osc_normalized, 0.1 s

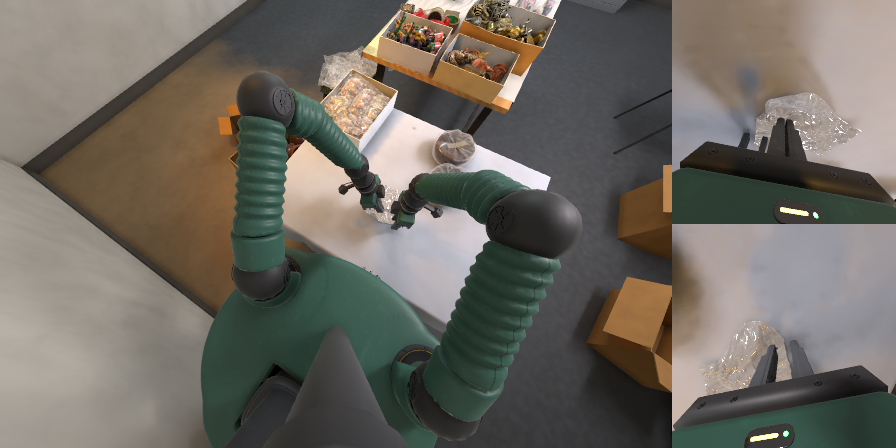R 453 6 15, -2 4 -100, -93 -36 0, 24. L 472 82 18, 15 -40 -90, 94 35 0, 2. Camera 78 30 787, 31 19 -93, 53 -85 0

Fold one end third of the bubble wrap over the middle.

[0.013, 0.005, -0.001, 0.000, 0.000, 0.000, 0.71, 0.000, 0.000, 0.000, 0.000, 0.000, 0.000, 1.00]
